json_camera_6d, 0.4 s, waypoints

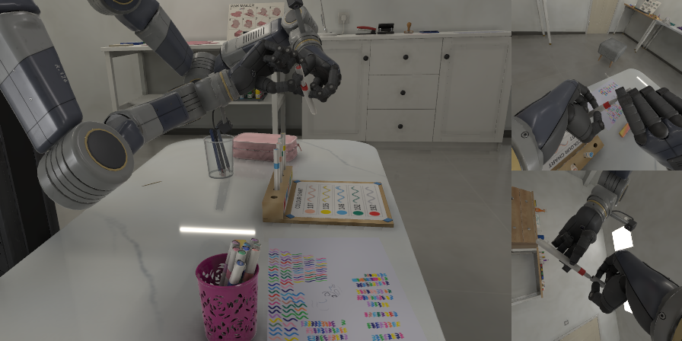R 93 -182 804, 90 16 -39, 33 -86 40, 0, tips 19 35 106, 19 55 108, 6 45 63, -10 43 56, -22 41 51. L 100 -141 860, -45 82 -36, -85 -27 46, 0, tips 18 -35 106, 19 -55 108, 7 -45 63, -10 -43 56, -22 -41 51. Base. Camera 404, -3 -94 -33
{"right": {"position": [0.093, -0.182, 0.804], "rotation": [0.274, 0.489, 0.828, 0.326, -0.857, 0.398], "gripper": 0.000, "thumb": [0.019, 0.035, 0.106], "index": [0.019, 0.055, 0.108], "middle": [0.006, 0.045, 0.063], "ring": [-0.010, 0.043, 0.056], "little": [-0.022, 0.041, 0.051]}, "left": {"position": [0.100, -0.141, 0.860], "rotation": [-0.277, -0.513, -0.812, -0.848, -0.266, 0.457], "gripper": 0.000, "thumb": [0.018, -0.035, 0.106], "index": [0.019, -0.055, 0.108], "middle": [0.007, -0.045, 0.063], "ring": [-0.010, -0.043, 0.056], "little": [-0.022, -0.041, 0.051]}, "base": [0.000, 0.000, 0.000]}

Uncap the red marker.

{"right": {"position": [0.092, -0.182, 0.803], "rotation": [0.273, 0.488, 0.829, 0.326, -0.858, 0.398], "gripper": 0.000, "thumb": [0.021, 0.056, 0.094], "index": [0.023, 0.035, 0.093], "middle": [0.006, 0.044, 0.064], "ring": [-0.010, 0.043, 0.056], "little": [-0.021, 0.041, 0.052]}, "left": {"position": [0.100, -0.140, 0.861], "rotation": [-0.277, -0.514, -0.812, -0.848, -0.267, 0.458], "gripper": 0.000, "thumb": [0.020, -0.055, 0.093], "index": [0.024, -0.036, 0.093], "middle": [0.007, -0.045, 0.063], "ring": [-0.010, -0.043, 0.056], "little": [-0.021, -0.041, 0.052]}, "base": [0.000, 0.000, 0.000]}
